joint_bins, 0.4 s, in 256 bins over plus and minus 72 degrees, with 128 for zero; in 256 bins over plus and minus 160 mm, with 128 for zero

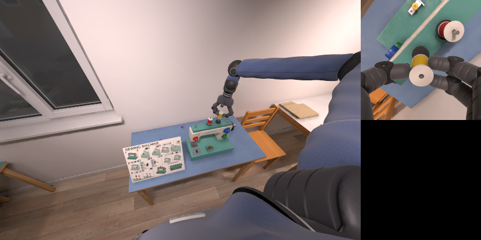R joints 109 69 -122 104 -73 3 89, 672 -563 1108, 1 2 -100, 83 56 2, 24, tips 0 -26 158, 15 19 160, -15 22 160. Torso joints 926. Base. Head -20 45. Camera 132 -38 1744, 66 -24 -71, -34 -94 0

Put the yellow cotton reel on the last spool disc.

123 127 125 126 136 125 127 15 128 128 128 128 128 128 128 128 128 127 128 128 128 128 128
